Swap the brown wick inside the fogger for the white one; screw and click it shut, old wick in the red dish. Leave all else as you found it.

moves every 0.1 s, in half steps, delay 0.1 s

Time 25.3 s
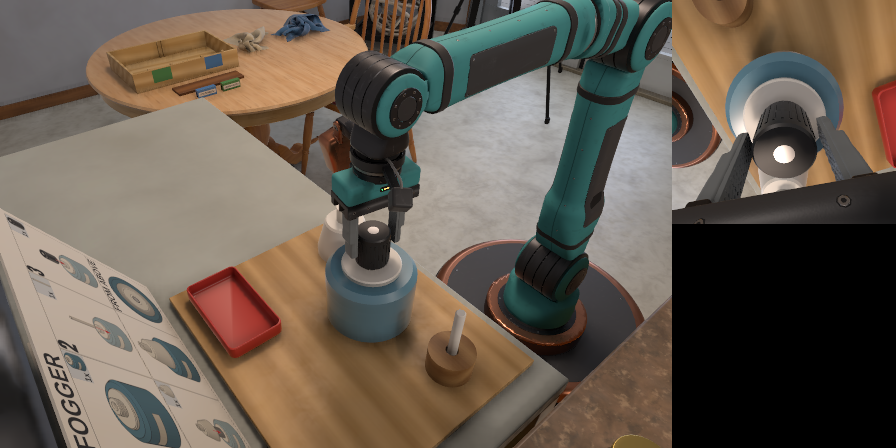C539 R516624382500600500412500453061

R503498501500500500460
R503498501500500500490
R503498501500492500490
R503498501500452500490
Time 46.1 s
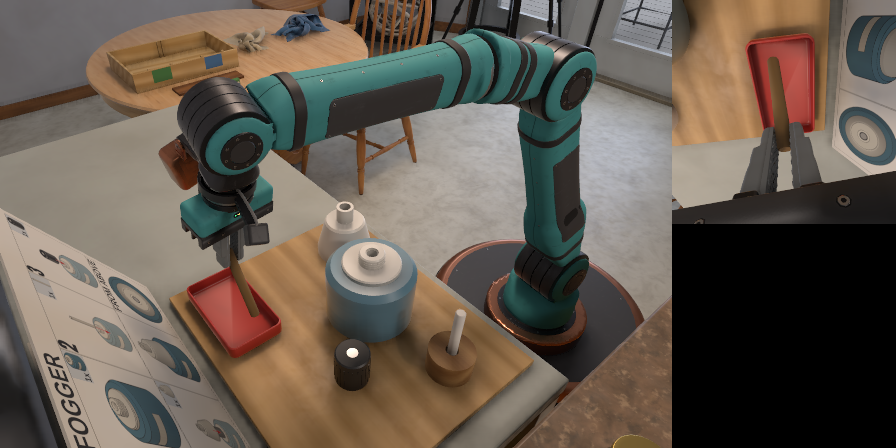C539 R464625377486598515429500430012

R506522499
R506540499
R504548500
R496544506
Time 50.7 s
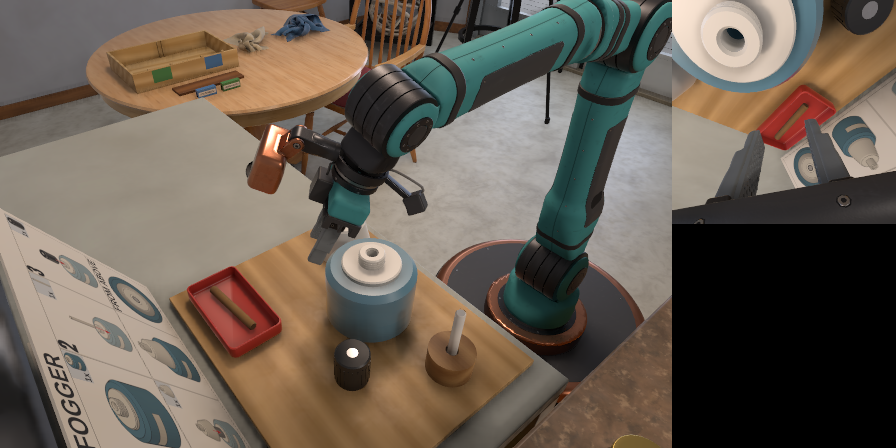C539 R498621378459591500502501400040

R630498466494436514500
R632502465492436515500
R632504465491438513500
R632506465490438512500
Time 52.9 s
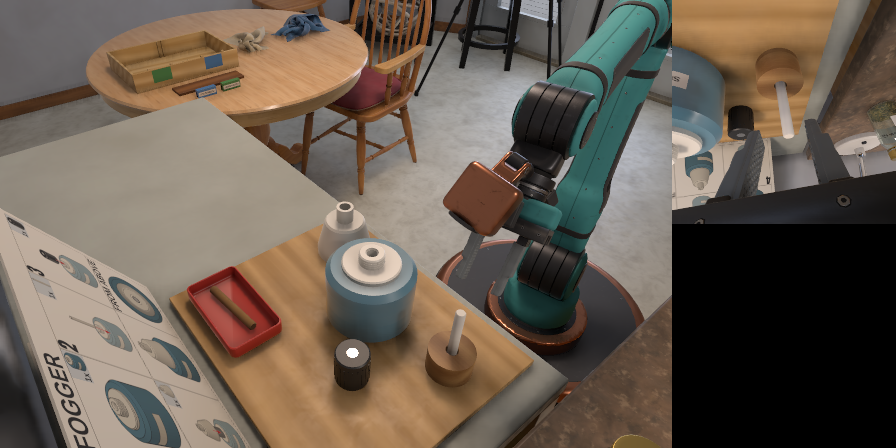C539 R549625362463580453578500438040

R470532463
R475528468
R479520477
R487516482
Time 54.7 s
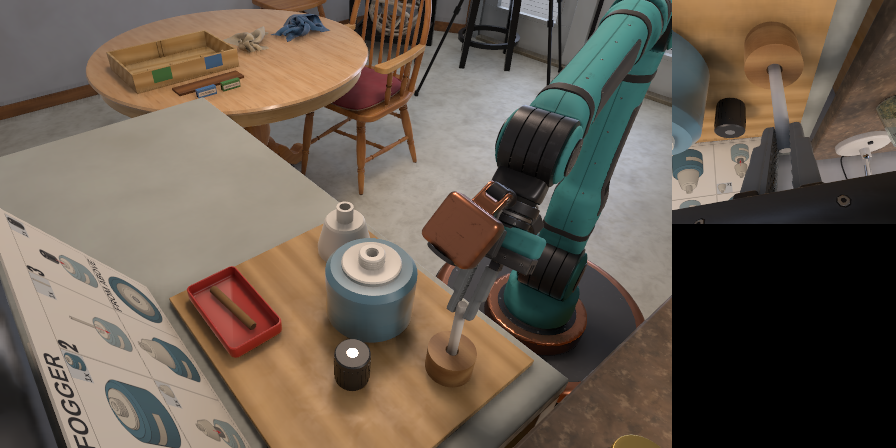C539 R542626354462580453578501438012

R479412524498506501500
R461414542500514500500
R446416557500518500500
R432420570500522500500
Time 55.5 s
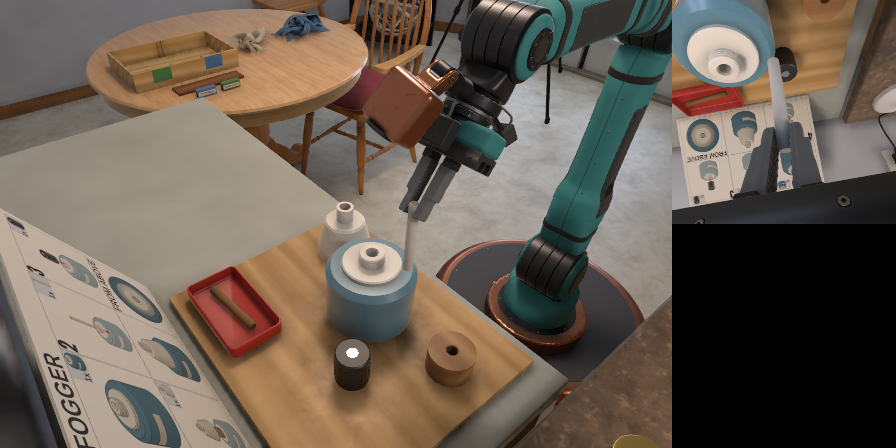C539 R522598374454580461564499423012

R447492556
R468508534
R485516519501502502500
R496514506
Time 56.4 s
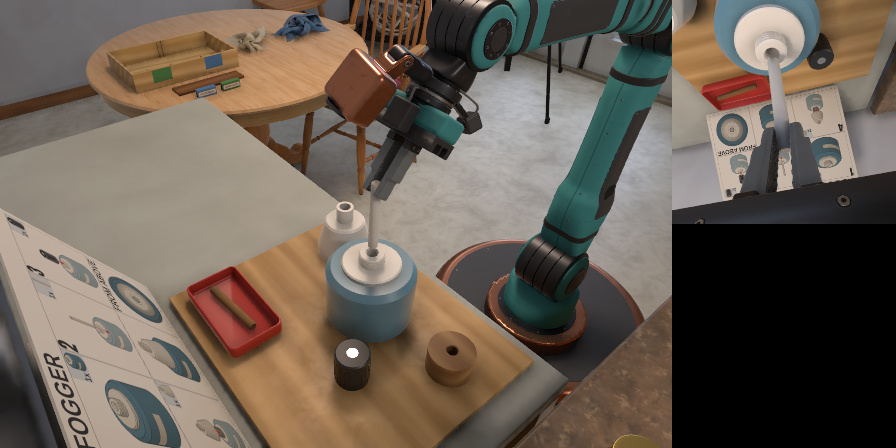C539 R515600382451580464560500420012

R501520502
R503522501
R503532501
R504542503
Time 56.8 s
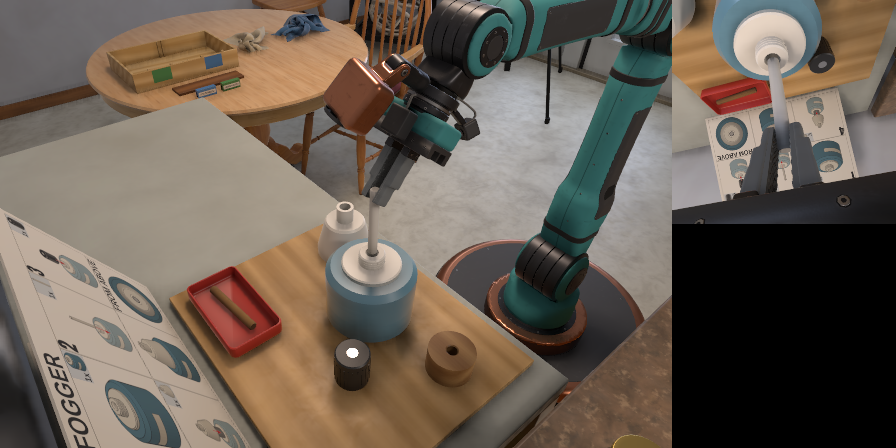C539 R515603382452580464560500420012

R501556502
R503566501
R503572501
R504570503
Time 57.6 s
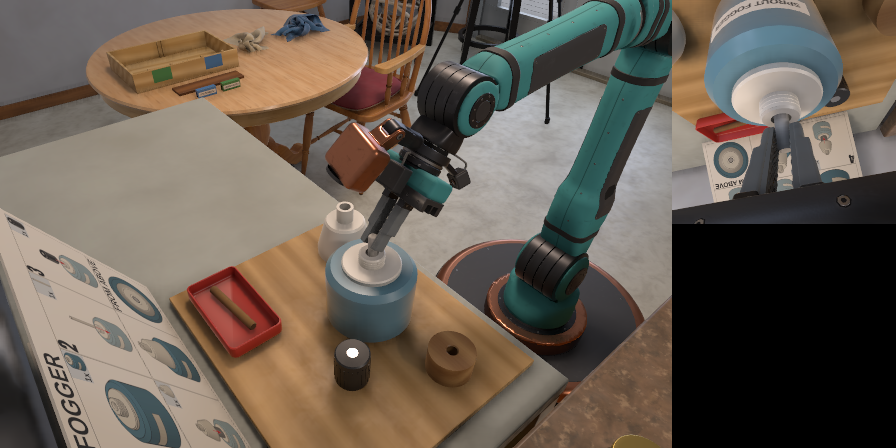C539 R515624382452580464560500420012

hold
hold
R501502502501500497528
hold
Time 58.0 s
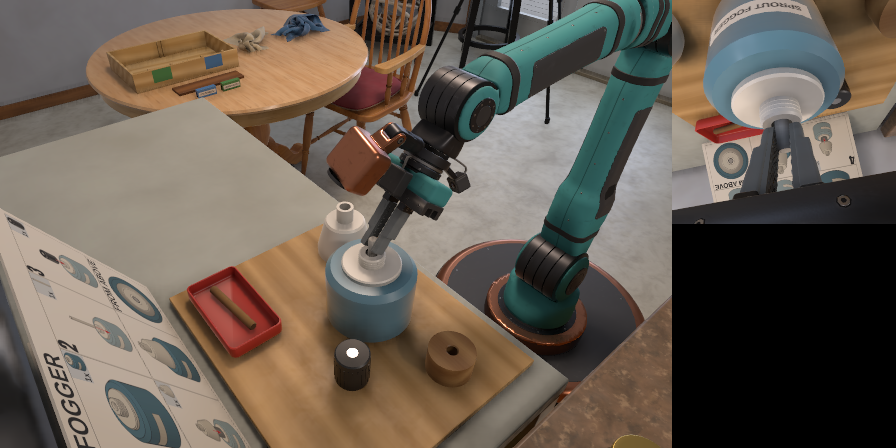C539 R515624382451579464560500420012

hold
hold
R503494501
R503484501
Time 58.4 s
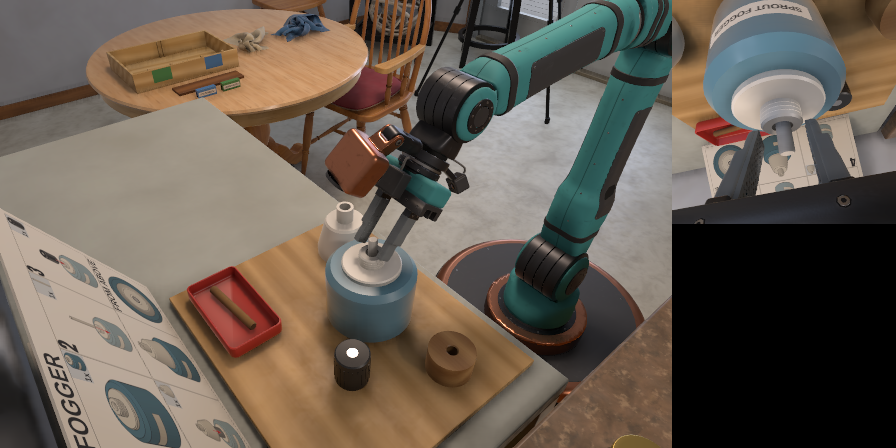C539 R515625382452580464560499420040

R502470499
R499460489504498498500
R494456474509494495530
R487468453517488489500
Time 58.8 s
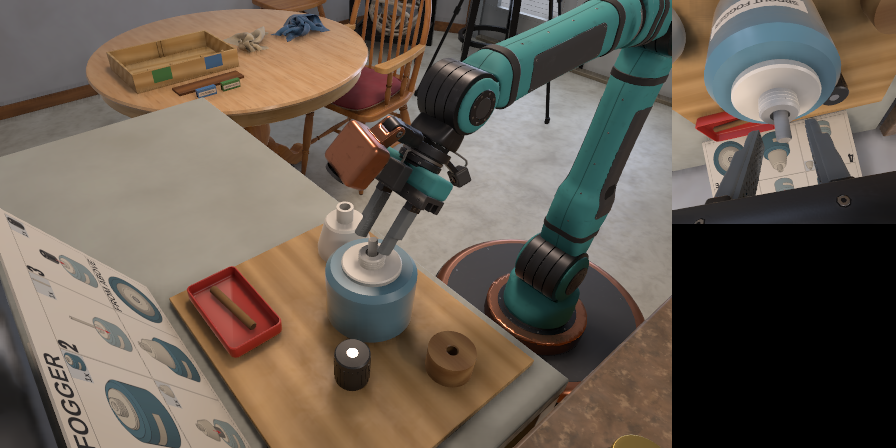C539 R515620381453581464560500420040

R483484435523482484500
R484508428528478479500
R485528431529476477500
R487544439529476477500
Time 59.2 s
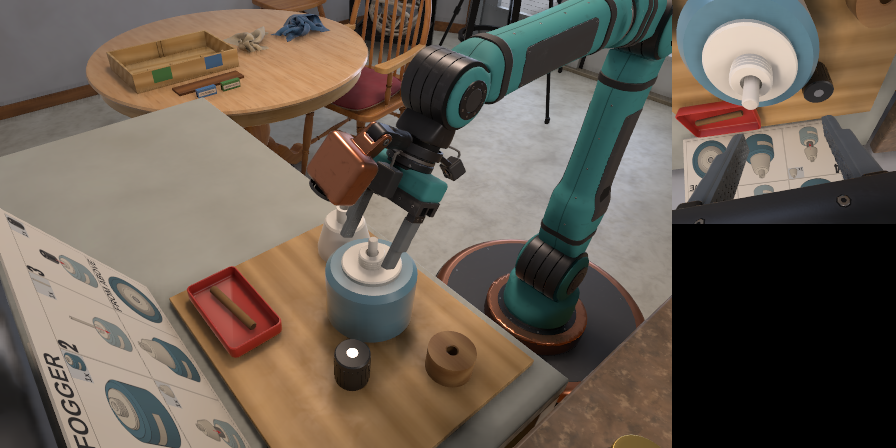C539 R512618371463588471567504426070

R490552445528476475500
R492560448528474475500
R492564453528474475500
R494566456526474476500
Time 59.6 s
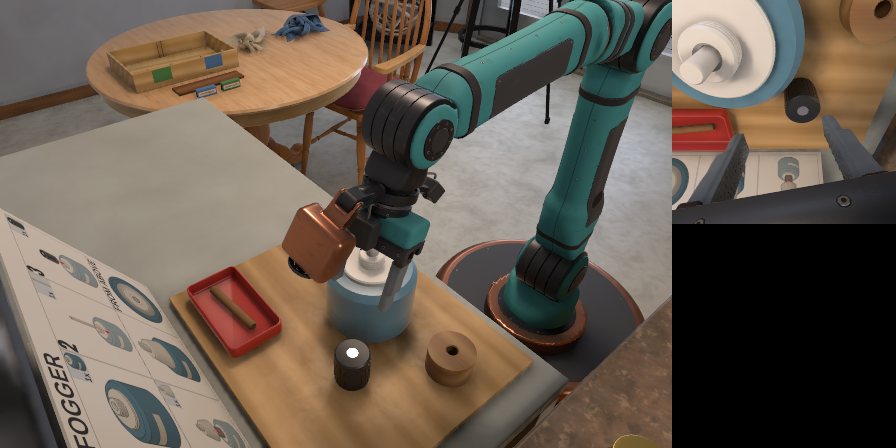C539 R509628359483597485580505440070

R495562460524476477500
R495550469519480479500
R498534479512486485500
R500516491507492492500
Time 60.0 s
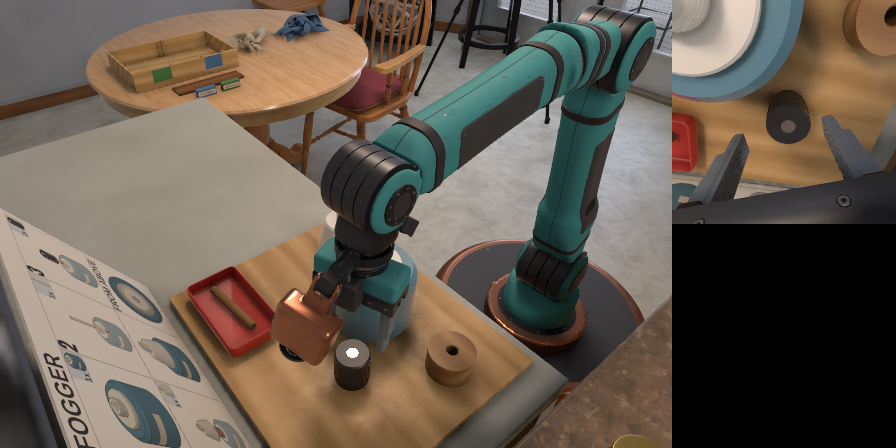C539 R508639352498600498588501453070

R503504496
hold
hold
hold
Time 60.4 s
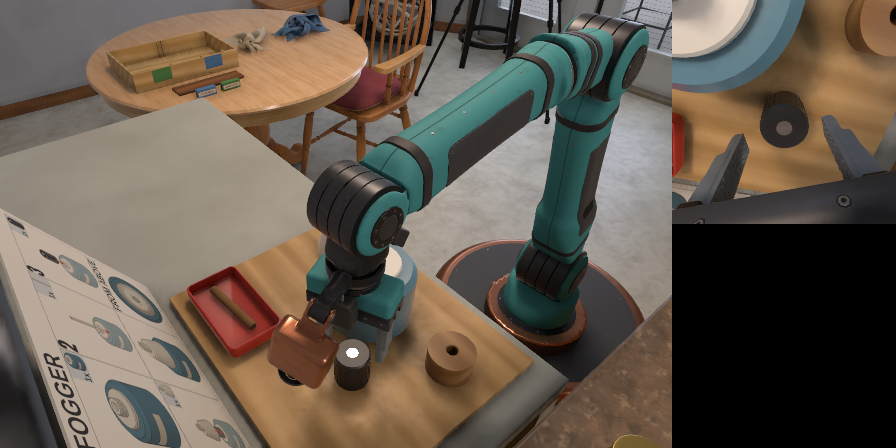C539 R508641351500600500589500455070

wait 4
R502508499
R502520499
R503538501
R503548501
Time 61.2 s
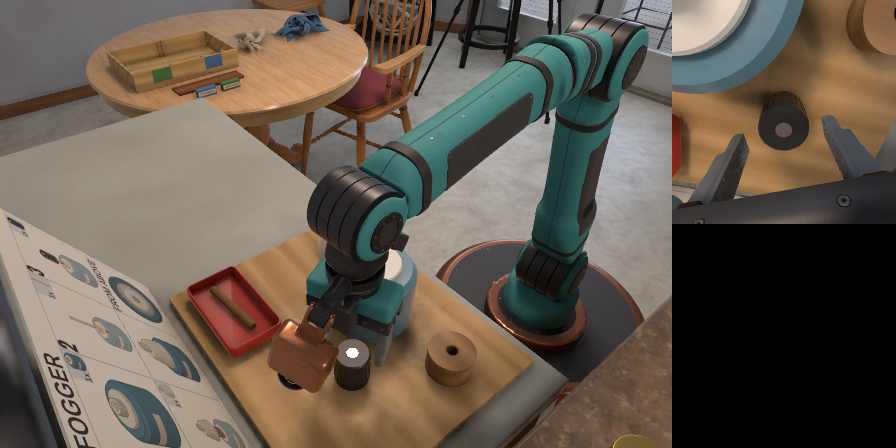C539 R508644351500600500589500455070

R504546503
R503536501
R503520501
hold
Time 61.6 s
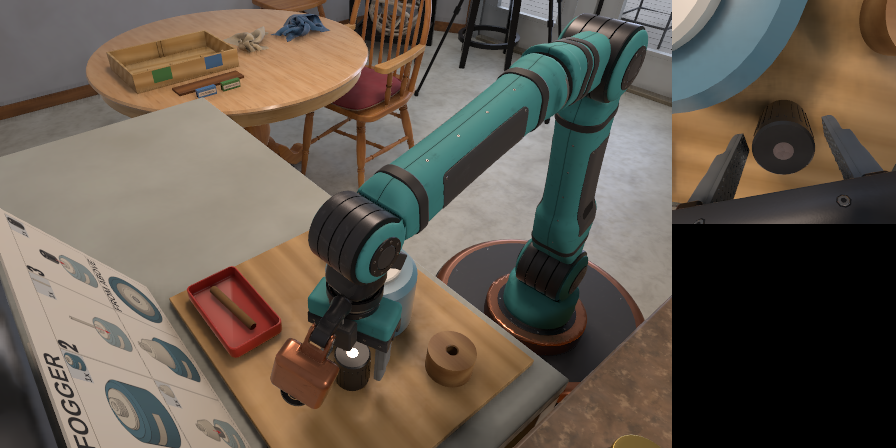C539 R508652351500600500589500455070

hold
R503496501500500500460
R503496501500500500460
R503498501500500500460
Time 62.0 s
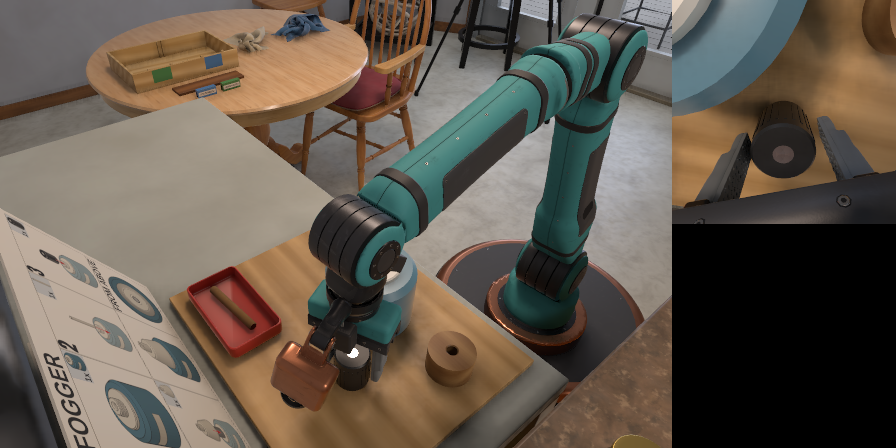C539 R508652351500600500589500455051

R503498501500500500490
R503498501500500500490
R503498501500500500490
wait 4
R501484502
R501470502
R501446502500492500500
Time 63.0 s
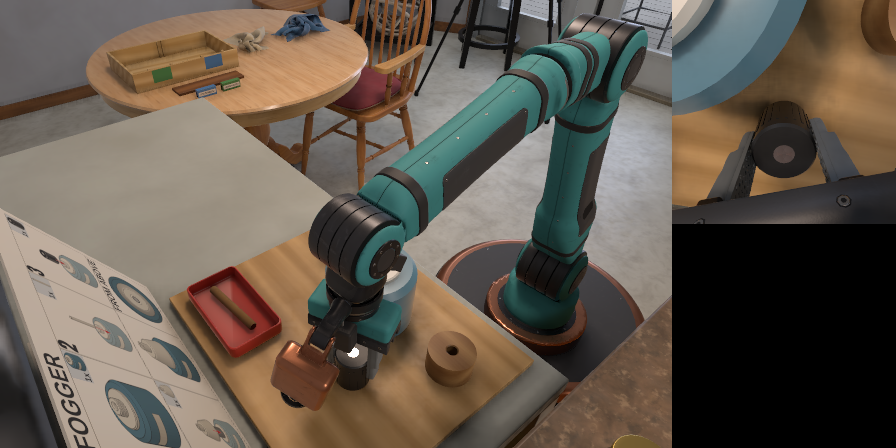C539 R508650351500600500589500455049

R504430503500478500500
R504418504500450500500
R505416509500426500500
R504420512500408500500
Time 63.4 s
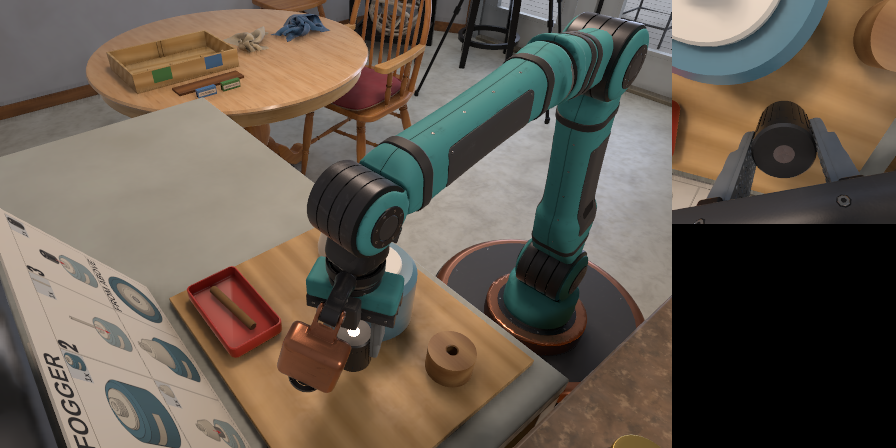C539 R508637352500600500598500480049

R506426517500400500500
R506430521500398500500
R509432527500398500500
R511438535500398500500
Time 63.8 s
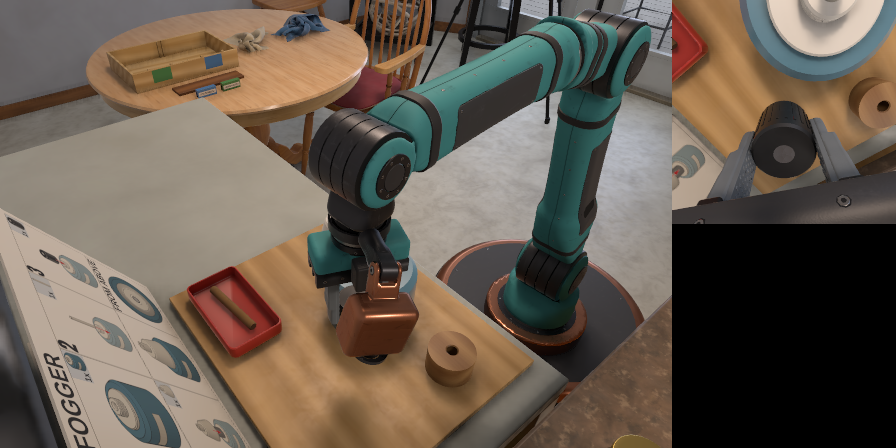C539 R509625355500600500591500541049

R512442541502398499500
R513446547500398500500
R514450551502398499500
R516456555500396500500
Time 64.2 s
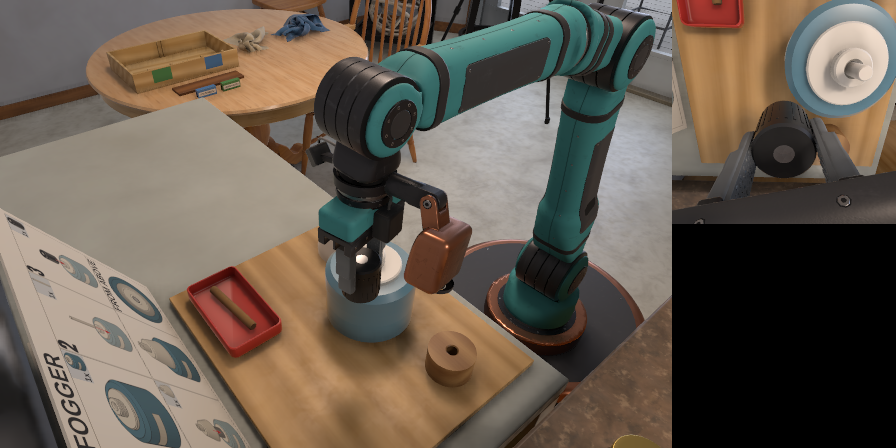C539 R510616362500600499555501584049

R516460559502396499500
R519464564500400500500
R518472567501406502500
R520482566501426502500
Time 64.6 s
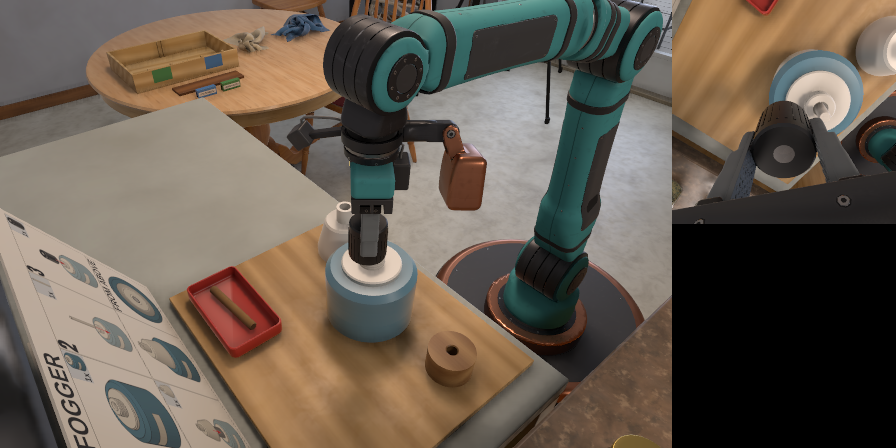C539 R513610372500600499494501600049

R516492559503448501500
R513506538502472499500
R506514521
R505512509
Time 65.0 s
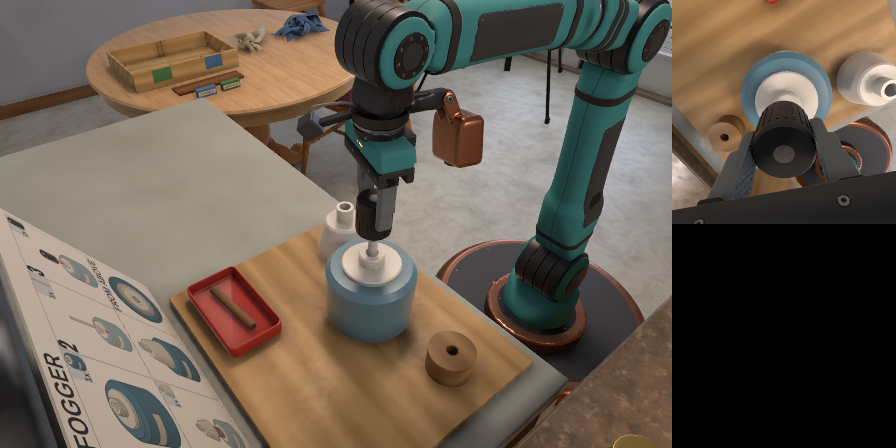C539 R515609382500600500464500593049

hold
hold
hold
R502504499
R502512499
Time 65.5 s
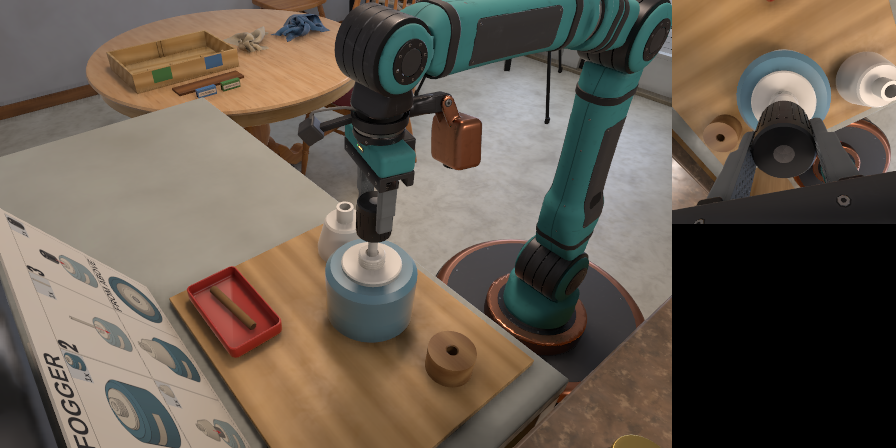C539 R516610382500600500464500593049

R502520499
R503524501
R503532501
R503540501
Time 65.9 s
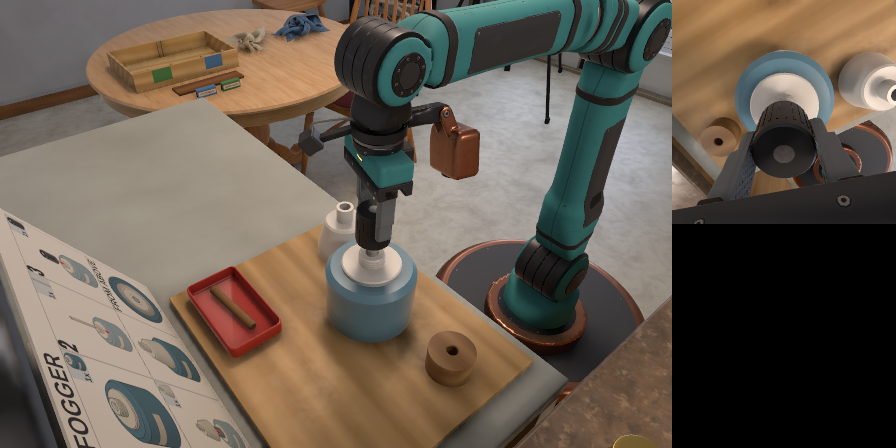C539 R516615382500600500464500593049

R503542501
R503536501501506502500
R503520501501544502500
R503508501500586500500
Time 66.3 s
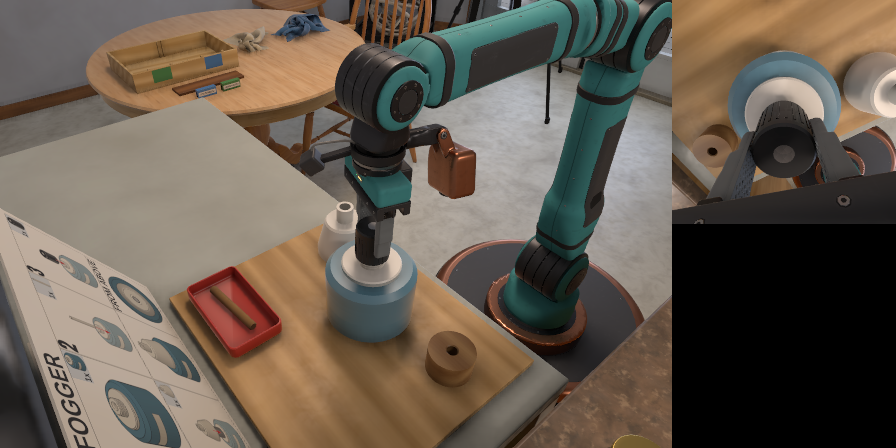C539 R515622382500600500470500595049

R503502501500618500500
R503502501500628500500
R503502501500630500500
R502502499500630500500
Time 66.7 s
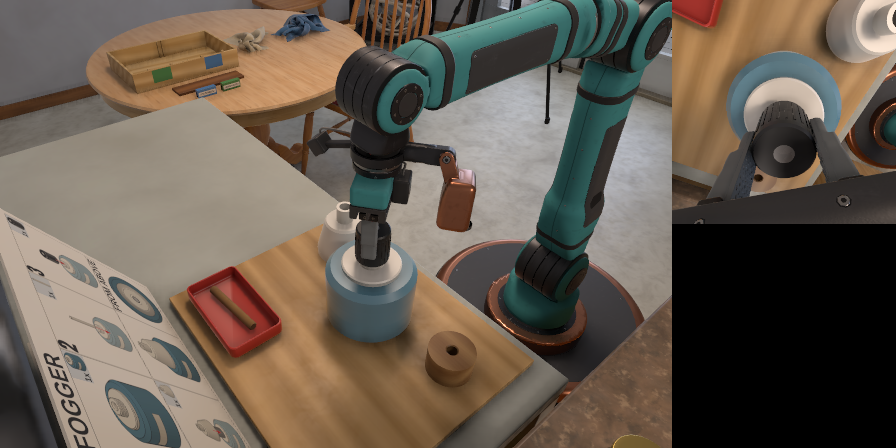C539 R515622382500600500535500594049

R504502498500628500500
R504502498500628500500
R502502499498628501500
R502502499498630501500
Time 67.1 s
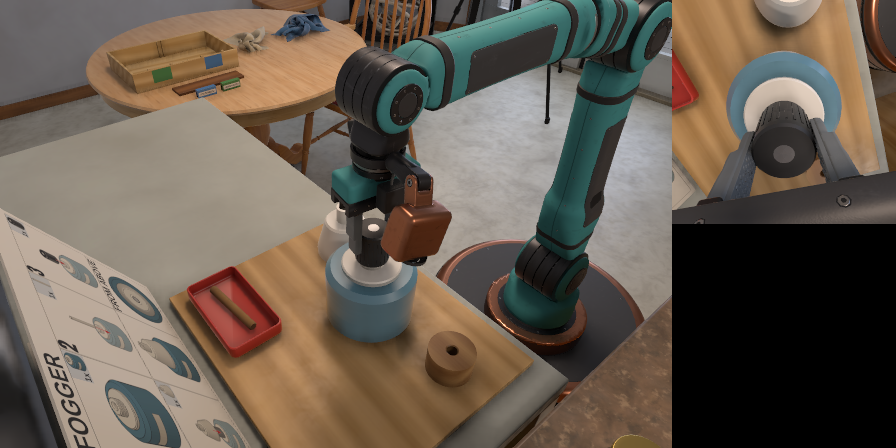C539 R515622382500600500591500541049

R502502499500630500500
R502502499500630500500
R502500499500628500500
R502500499500628500500
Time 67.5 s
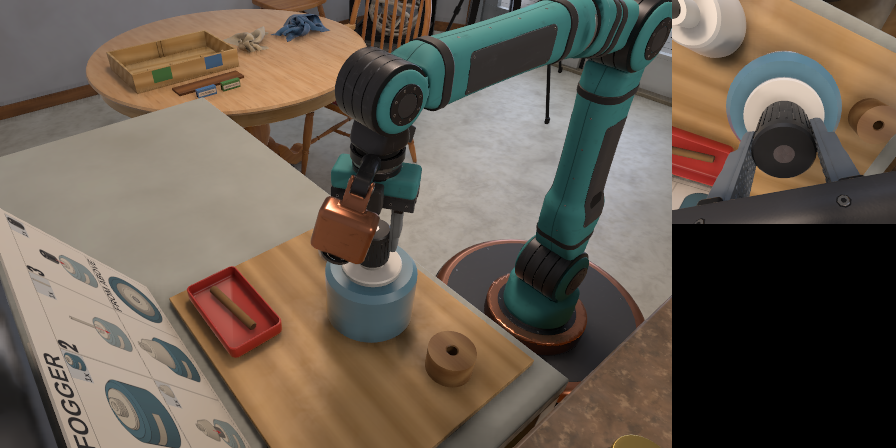C539 R516622382500600500593500462049

R502500499500630500500
R502500499500630500500
R502500499500630500500
R502500499500628500500
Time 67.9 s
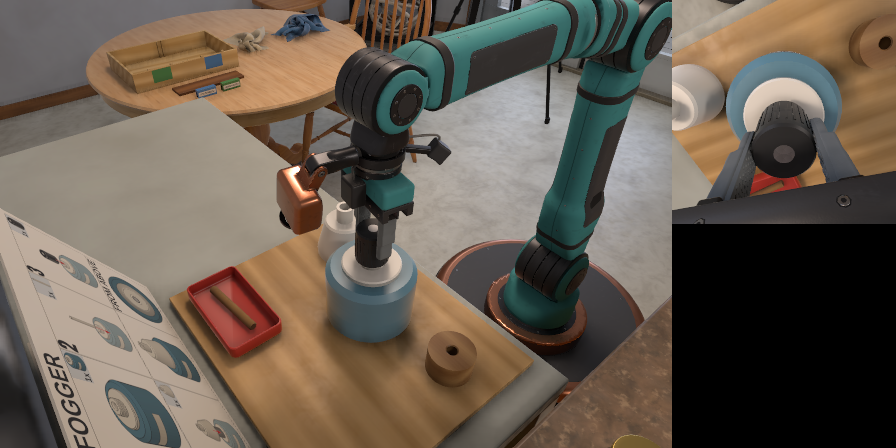C539 R516623382500600500537500407049

R502500499500628500500
R502500499500628500500
R502500499500630500500
R503500501500630500500
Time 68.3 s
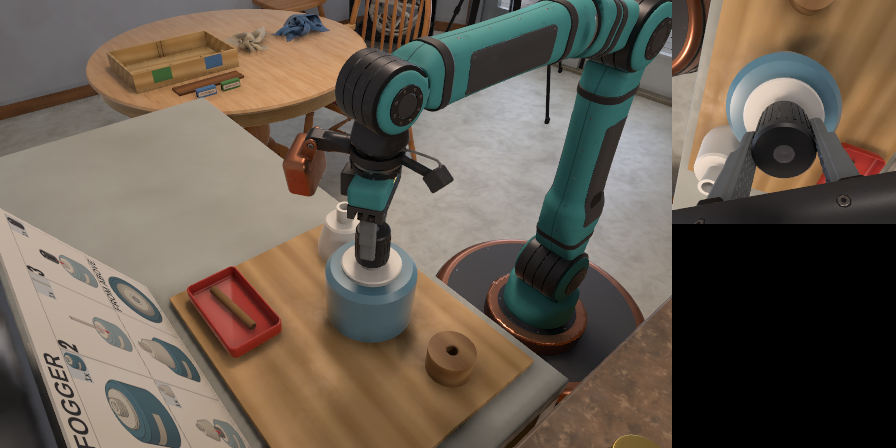C539 R516623382500600500459500409049

R503500501500630500500
R503500501500630500500
R503500501500628500500
R503500501500628500500
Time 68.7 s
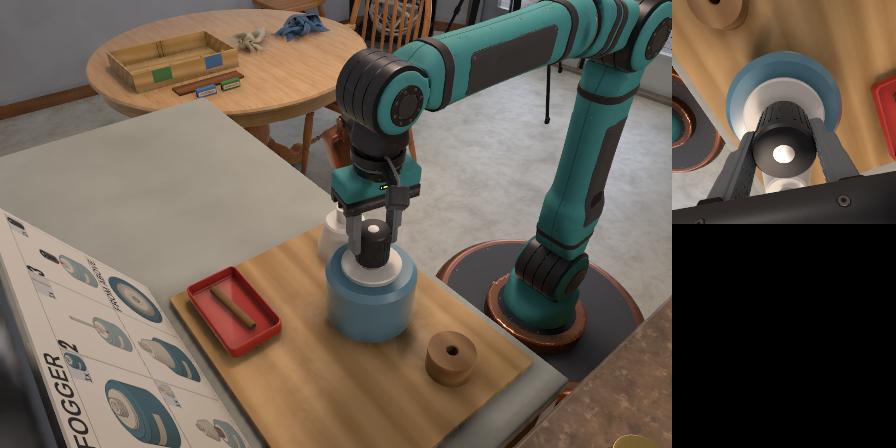C539 R516623382500600500406500466049

R503500501500628500500
R503500501500622500500
R503500501500586500500
hold
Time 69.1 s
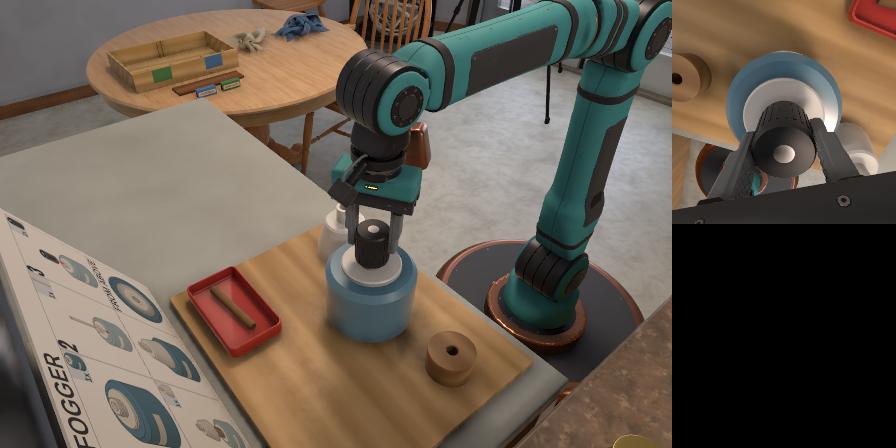C539 R515623382500600500411500546049

hold
R503500501500502500500
hold
hold
R503500501500500500512
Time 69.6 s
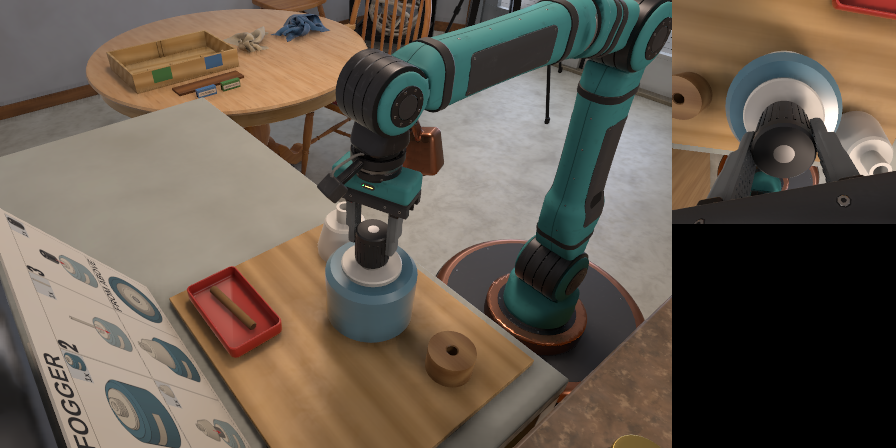C539 R515623382500600500414500551049

hold
hold
hold
R503496501500492500500
R503496501500454500500
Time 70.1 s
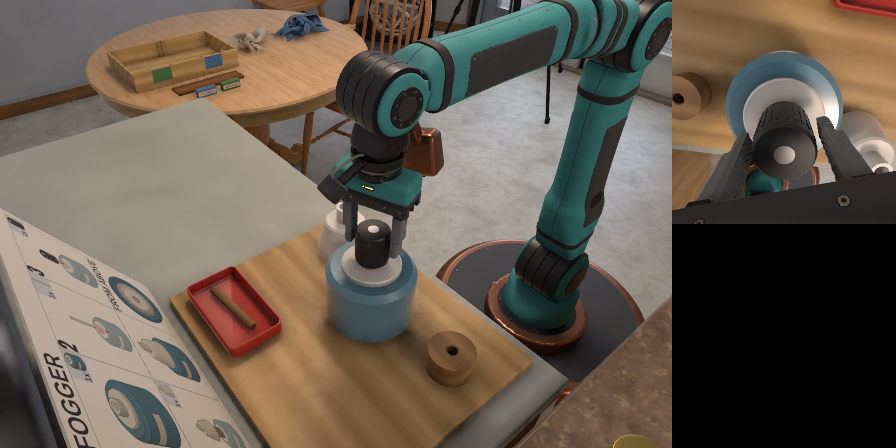C539 R516623382500600500414500551061

R503496501500410500500
R503498501500378500500
R502498499500368500500
R502498499500366500500
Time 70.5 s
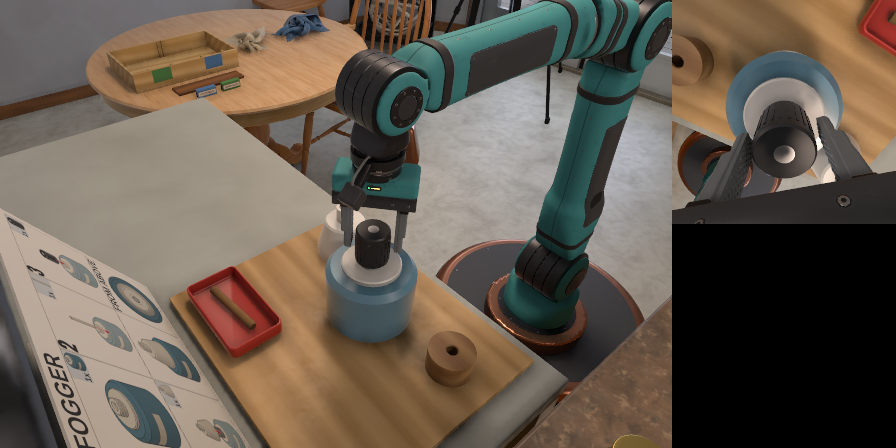C539 R516623382500600500400500509061

R503496501501366502500
R503496501499366503500
R504496503498366501500
R503498501500366500500
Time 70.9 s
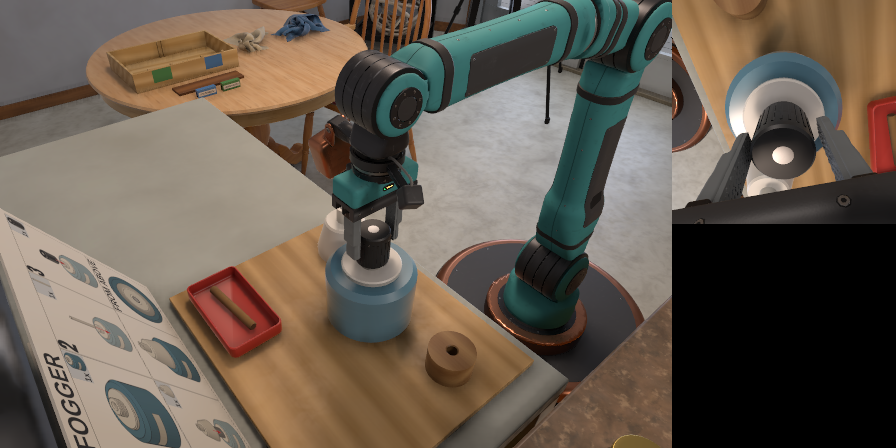C539 R516623382500600500427500432061

R503498501500366500500
R503498501501368502500
R503496501498368501500
R503496501500368500500
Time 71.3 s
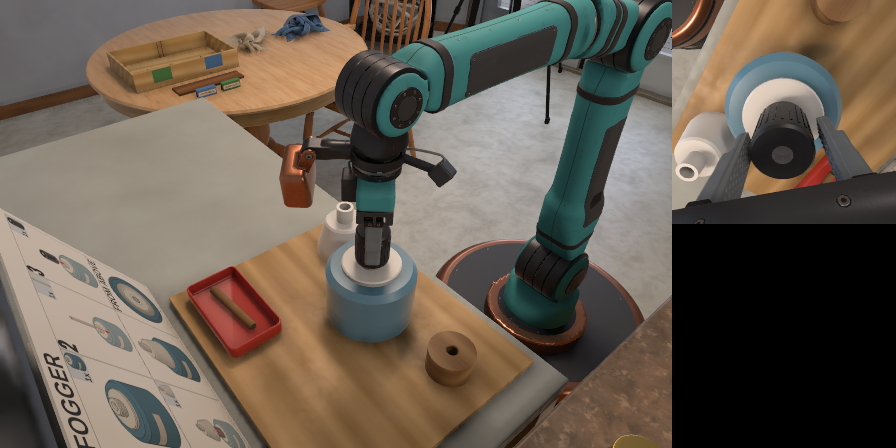C539 R516623382500600500502500400061

R501496502500366500500
R501498502500366500500
R503498501500366500500
R503498501500368500500
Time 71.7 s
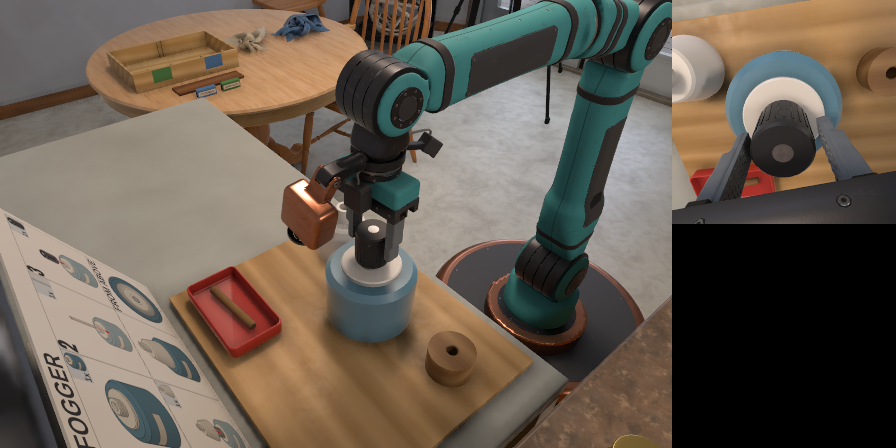C539 R515623382500600500582500443061

R503496501500368500500
R501496502499368498500
R503496501499366498500
R502498499500366500500
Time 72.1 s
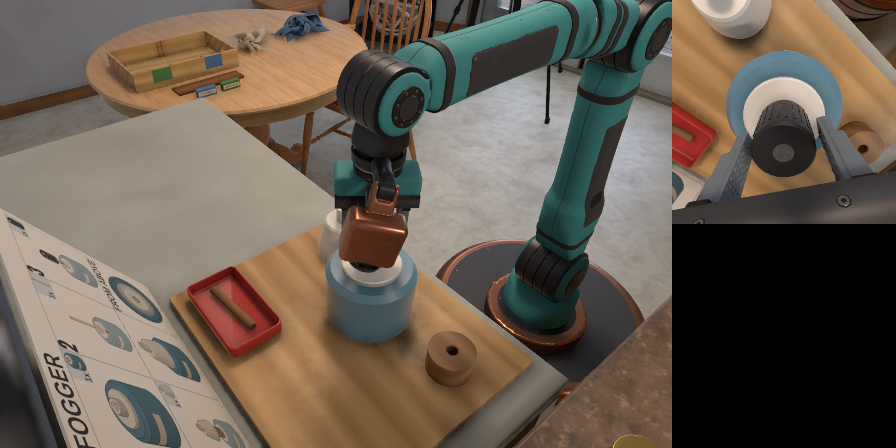C539 R516623382500600500599500512061

R503498501500374500500
R503498501500414500500
R503498501500458500500
hold
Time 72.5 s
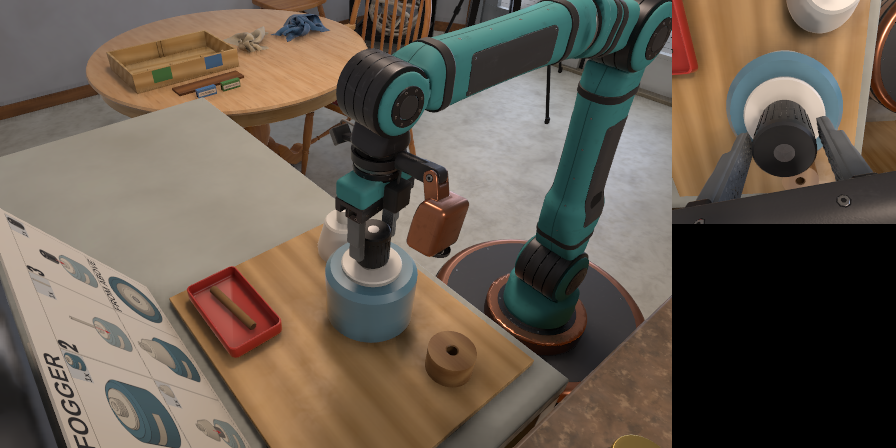C539 R515623382500600500561500579061

R503498501500500500460
R503498501500502500460
R501498502500500500460
R500498500500500500490
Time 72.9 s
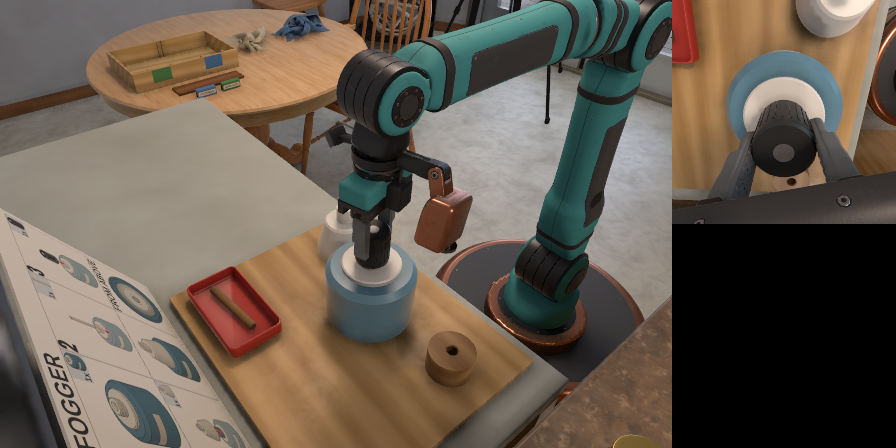C539 R516623382500600500560500580049

R500498500500508500490
R500498500500546500490
R500498500500590500500
R500498500500624500500
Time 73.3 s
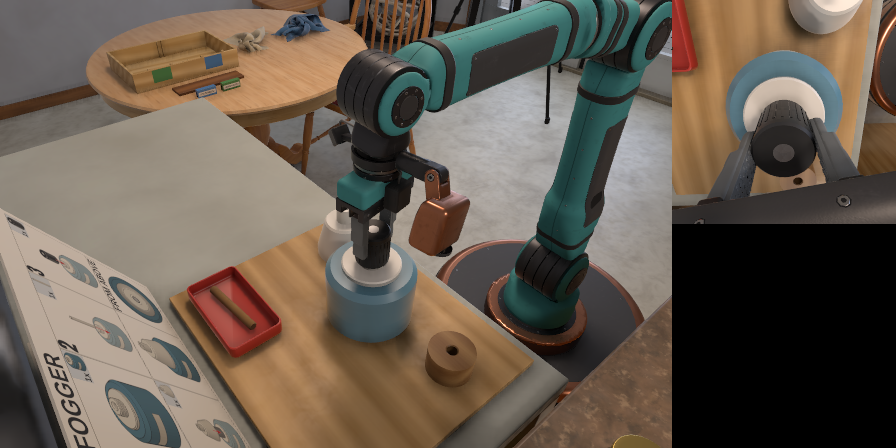C539 R516623382500600500577500563049

R501498502500634500500
R503498501500636500500
R503498501500634500500
R503498501500634500500
